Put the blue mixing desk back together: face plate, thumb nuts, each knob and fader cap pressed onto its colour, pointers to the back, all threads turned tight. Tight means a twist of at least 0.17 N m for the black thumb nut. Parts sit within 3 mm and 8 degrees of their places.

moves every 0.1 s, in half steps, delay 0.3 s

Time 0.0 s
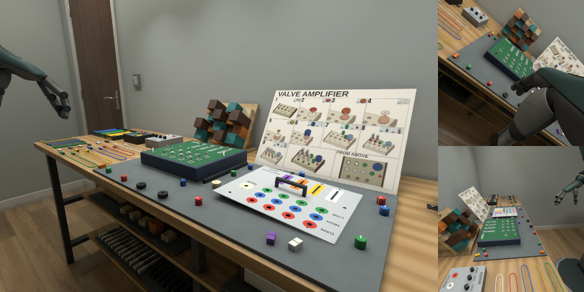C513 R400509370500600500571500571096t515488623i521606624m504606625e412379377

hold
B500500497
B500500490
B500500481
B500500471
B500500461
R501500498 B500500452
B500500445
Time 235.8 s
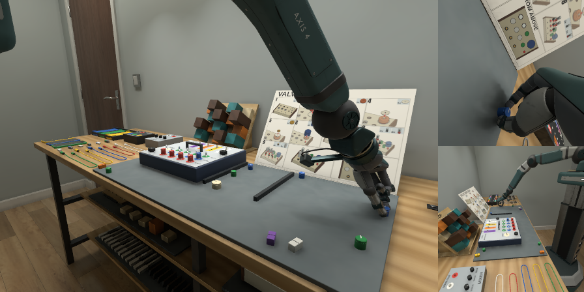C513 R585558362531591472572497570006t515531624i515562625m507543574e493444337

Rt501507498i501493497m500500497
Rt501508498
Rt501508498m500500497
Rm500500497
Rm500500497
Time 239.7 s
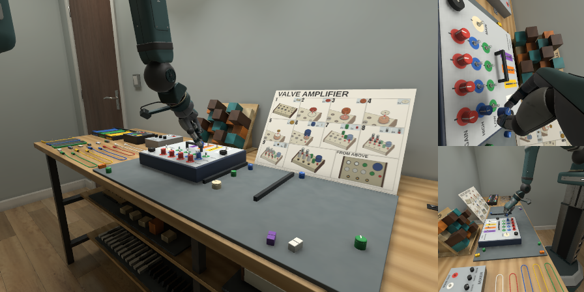C513 R481536426542591501504497600005t515532624i516559625m507545562e451402379

R494506503500498500500
hold
hold
R500504500
R502510501
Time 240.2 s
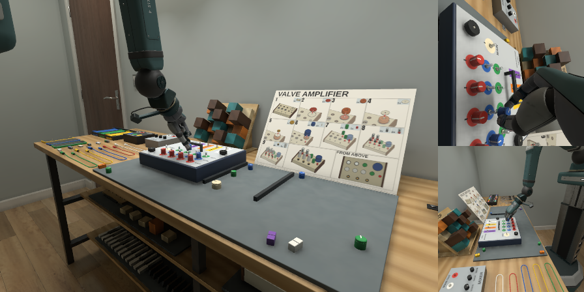C513 R473540432541591504498497600005t515532624i516559625m507545562e446405383

R502512501
R500512500
R500514500
R498516499
R500512500
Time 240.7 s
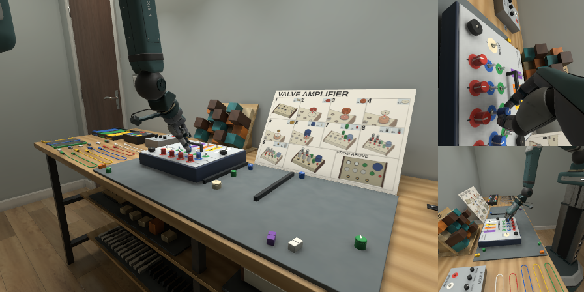C513 R473542432542591504497497600005t515532624i516559625m507545562e447408384

hold
hold
Rt501506499i500496499
Rt500502500i500499500
Rt500499500i500501500
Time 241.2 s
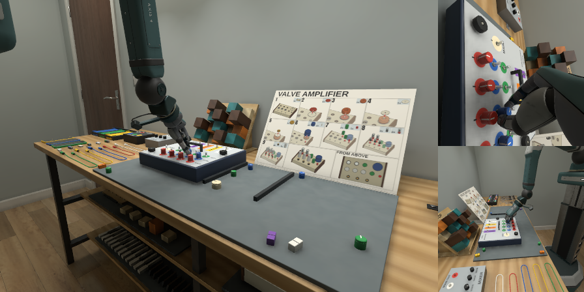C513 R473544432542591504497497600004t515533624i516559625m507545562e447410385

Rt500497500i500503500
hold
hold
Ri500502500m500500502
hold
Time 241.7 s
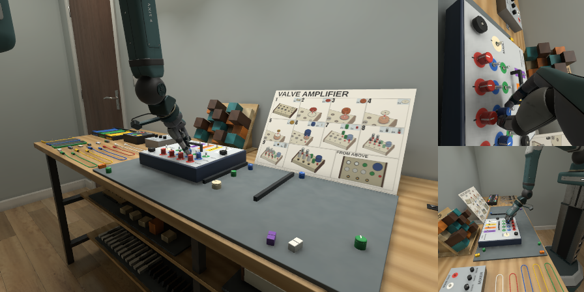C513 R473544432542591504497497600008t515530624i516561625m507545562e447410385

R502498501498504503500t500499500i500502500m500500505
R509496501489520523500m500497506
R517494503479540543500m499499508
R520494502473550549500
R519494499472554548500
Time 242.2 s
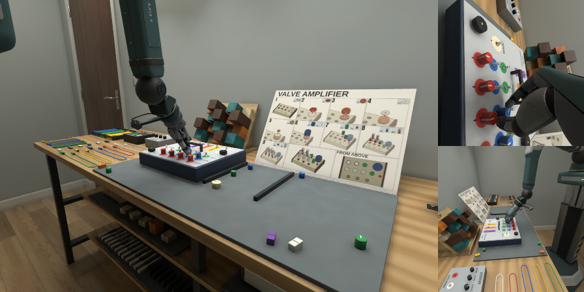C513 R473544432539592502500498600010t515529624i516564625m507544566e447408384

R516494496469556545500i499500500m500500502
R511494493468554539500m500500502
R504496493480534523500
R496500495
R492500502
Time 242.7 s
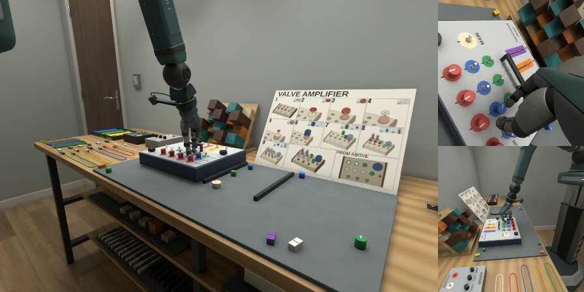C513 R475543431489595470541531586010t515529624i515565625m506543573e451408382

R493500508500496500500
R492500509
R490500508
R490500506500498500500
R489500503500496500500
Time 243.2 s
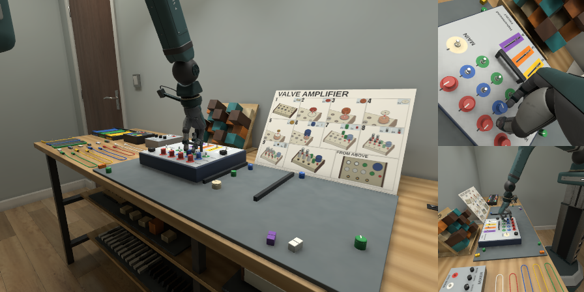C513 R474542431480592466546539580011t515529624i515565625m506543574e451409382

R491500504
R492500502500498500500
hold
hold
hold
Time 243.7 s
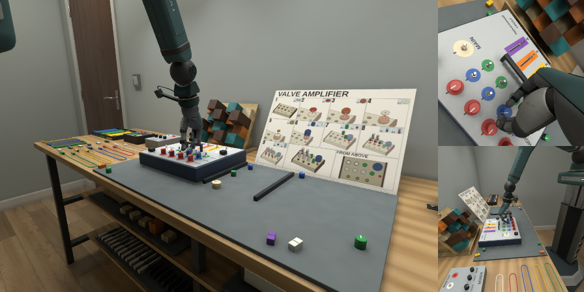C513 R472543432481592466544539581011t515529624i515566625m506543574e449409383

R498500499
R496500500
hold
hold
hold
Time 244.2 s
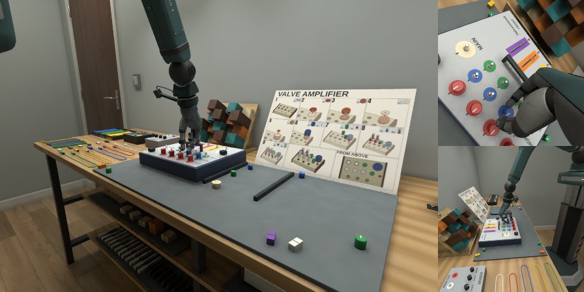C513 R471543432481592466544539581011t515529624i515565625m506543574e449409383

R500500504
R499498506500498500500
R498492503505498496500
R497484501510500494500
R498480499
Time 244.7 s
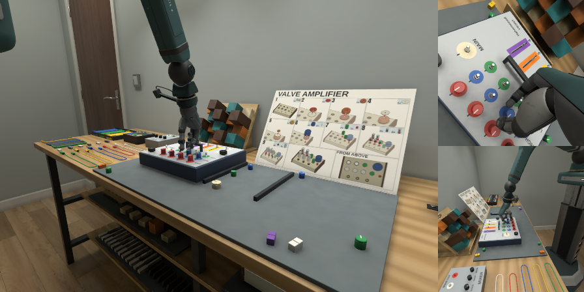C513 R471543433481592466544539581011t515529624i515565625m506543574e449409383

R500482500
hold
R500498500
hold
hold
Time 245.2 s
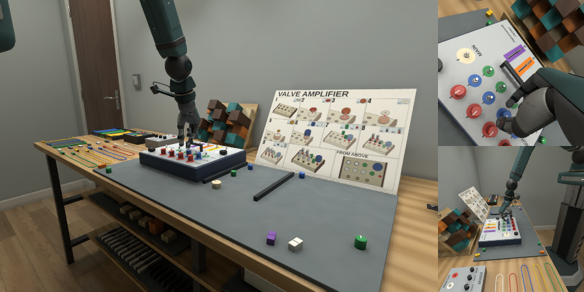C513 R470539433484594470544534583011t515529624i515565625m506543574e448405382

R501500498506500497500t500504500i501495500
R504500498514500492500
R504500493523502488500t500504500
R505502491528502484500t500504500i500495500
R506504490532502482500t500504500i500496500
R508504491533502483500i500495500
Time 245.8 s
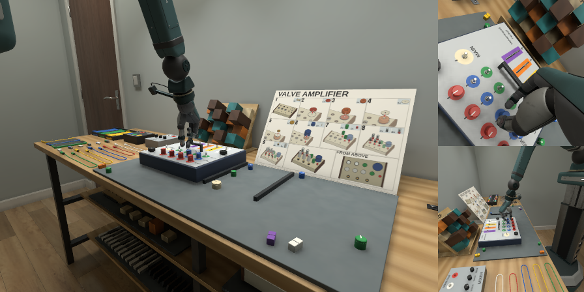C513 R471539433487596476546527585006t515532624i516562625m506543574e448404382

R505504491528502484500t500504500i501495500
R503504495521502487500t500504500i501495500
R502504497513500494500t500504500i501495500
R501506498t499504500i500496500
R500510500t500504500
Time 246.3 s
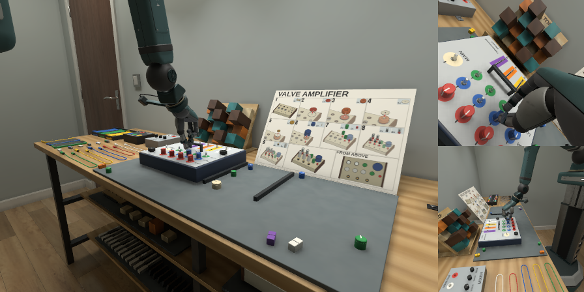C513 R473540432502600504549496587000t515537624i516555626m506543574e449403381

R500512500500500500500t500501500i500497499
R500516500t501506498i502492498m500500499
R500522500t501510496i502487495m500500497
R501526503t502513495i503484494
R501528503m500500497
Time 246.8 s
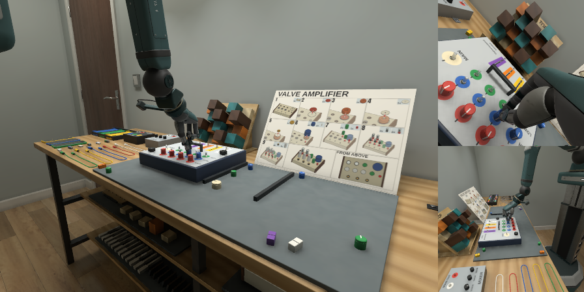C513 R473541431504600508549491587000t515540624i516552626m506543574e450406382

Rm500500497
Rm500500497
Ri497486494m500500497
hold
R501524503m500500497
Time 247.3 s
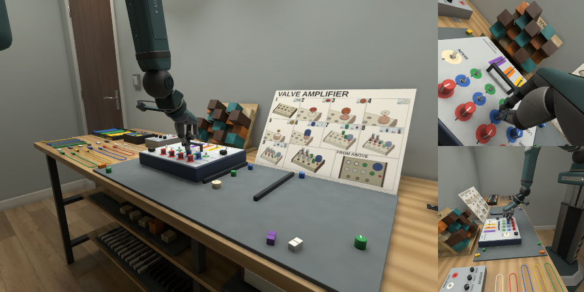C513 R473542431504600508549491587000t516541624i522551626m506543569e450407382

R502508501t502506498i500491497m501500500
R506490501t502495500i499504499m500500504
R520476502499500497500t502488501i498515500m500500506
R536470502499500495500t501488500i498516500m500500506
R563480502494498490500
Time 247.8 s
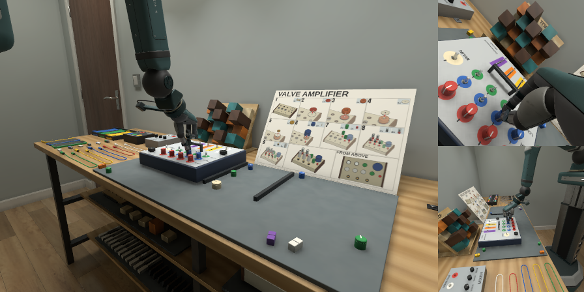C513 R473541432504600507549492587000t514540624i517552626m507543567e449406382

R589496506491498488500m500500502
R603508507491498488500t500498500i500501500
R607514507490496485500
R605518506490494485500
R605520506489494487500
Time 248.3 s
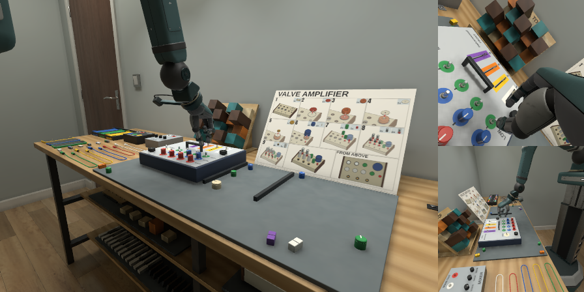C513 R492538433512599502547493588012t515528624i515566625m507543574e456406377

R601524506489494487500
R589530503491494488500
R559532502
R531530499498498496500
R512518500
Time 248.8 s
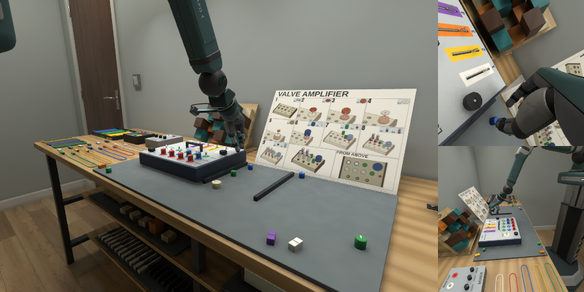C513 R517543434523597494542496591013t515527624i515566625m506543574e465416375

R504506500501500498500
hold
hold
R500522500
R500542500
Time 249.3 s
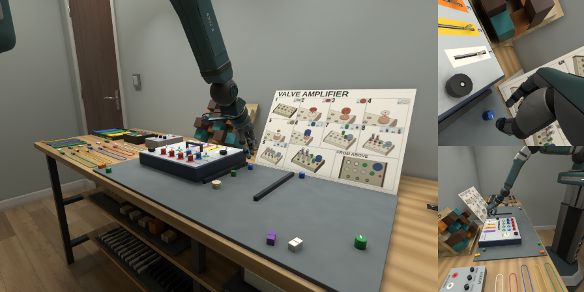C513 R523548435526596492540497591013t515527624i515566625m506543574e468424375

R500548500
R500540500
R498522499
R498508499
hold
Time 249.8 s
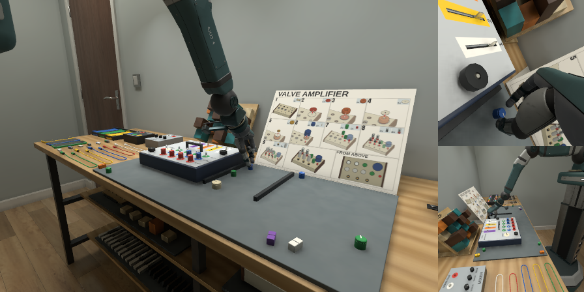C513 R523557435526596492540497591013t515527624i515566625m506543574e469432376

R500500500
Rt500504500i500495500
hold
Rt500504500i500495500
Rt500504500i500495500
Ri501495500
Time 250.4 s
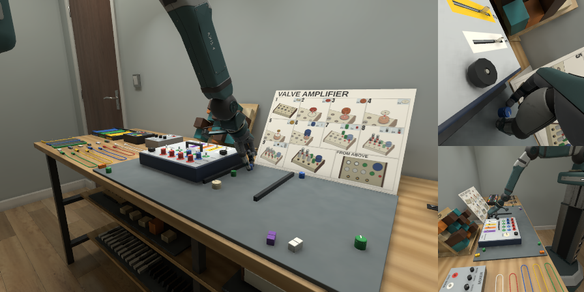C513 R523558434526596492540496591012t515528624i515565625m506543574e469433376

Rt500499500i500498499
Rt501503499i501495498m500500499
Rt501507498i501493497m500500497
Rt501508498
Rt500508498m500500497
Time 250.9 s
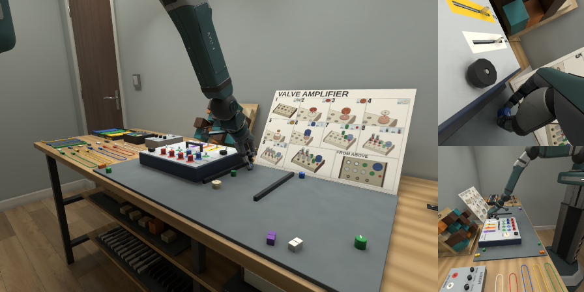C513 R523558434526596492540496591006t515531624i516560626m506543574e469433376

Rm500500497
Rm500500497
Rm500500497
hold
Rm500500497
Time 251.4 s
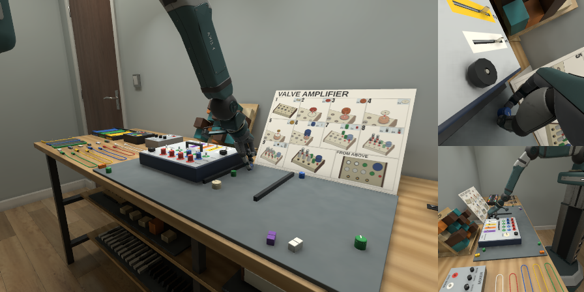C513 R523558434526596492540496591005t515532624i516559625m507544570e469433376

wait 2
Rt501507498m500500497
R500496500
R500480500
R496460500m500501499
R483440502500498500500
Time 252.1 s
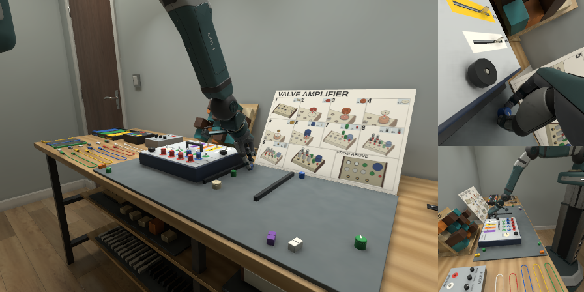C513 R523558434526596492540496591004t515532624i516559625m507544564e469433376

R464430502500494500500
R440436504500492500500
R418450505500488500500
R404468506499486502500
R395480508499484502500
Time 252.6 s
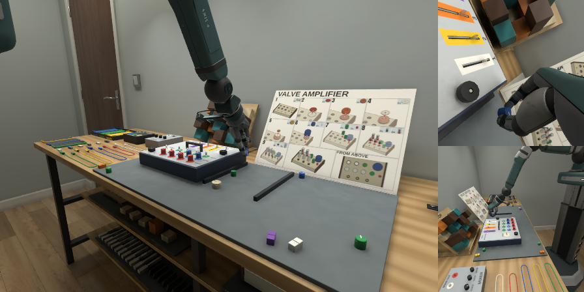C513 R518544435527596493538496592005t516532624i516559625m507545563e467421375

R394486510500482500500
R394488507500482500500
R392492506499482502500
R393494509499482502500
R402500510499482502500
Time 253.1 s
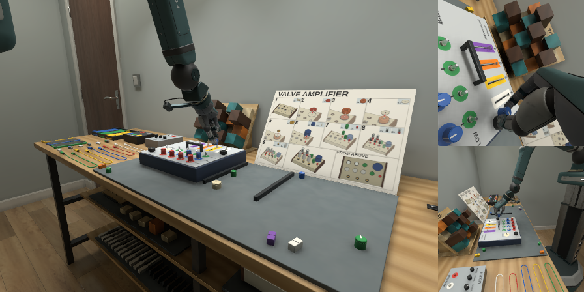C513 R489537437528596498523496597005t516532624i516559625m507545563e453405379

R414508508500484500500
R441516505500490500500
R468522502499494502500
R487516502
hold
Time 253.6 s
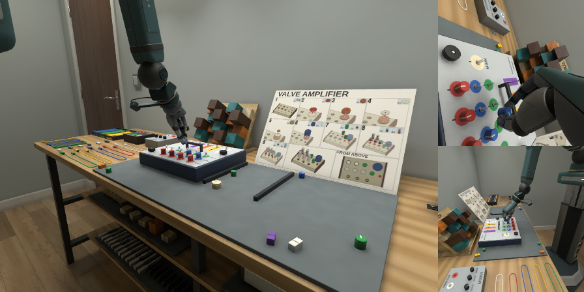C513 R466538438528596502508496600005t516532624i516559625m507545563e442403384

hold
hold
R499506502
R499514502
R500516500
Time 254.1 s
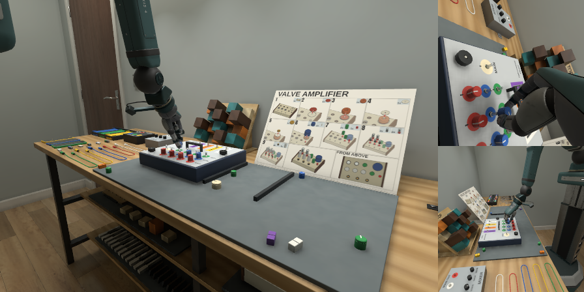C513 R464540438527596501507497600005t516532624i516559625m507545563e442405385

R500514500
R500512500
R500514500
hold
hold
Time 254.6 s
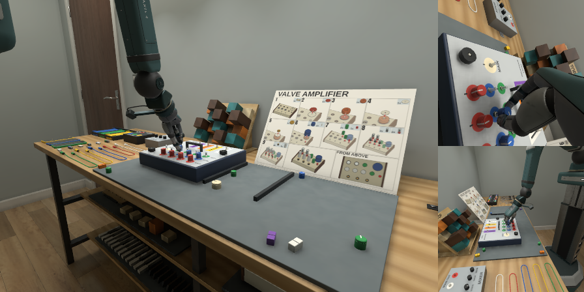C513 R464543439527596501507497600005t516532624i516559625m507545563e442408386

hold
Rt500505499i501495499
Rt500502500i500498500
Rt500499500i500501500
Rt500497500i500503500
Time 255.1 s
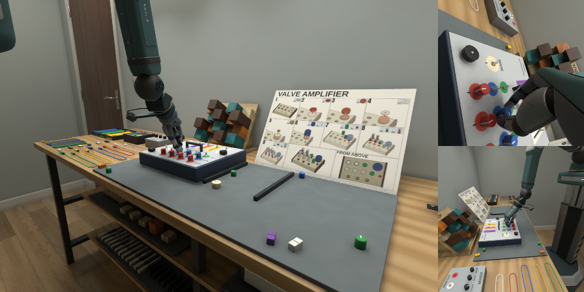C513 R464544439527596501507497600005t516532624i516559625m507545563e442409387

hold
hold
Rt501500500i499502500m500499503
Rt500500501i499502500m500498504
R500500500499502502500i500502500m500499507
